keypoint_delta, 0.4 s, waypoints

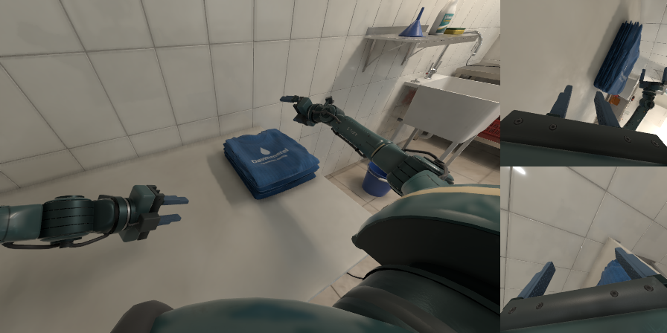R 170 304 740, -49 23 84, 60 79 13, 110. L -185 383 284, 52 64 57, 43 -77 47, 41. Base. Head -28 40. Camera 1297, 0 64 77, 100 0 0

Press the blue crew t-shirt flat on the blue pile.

R460511510551457528454505481 L500500500500500500500500500 B500500500
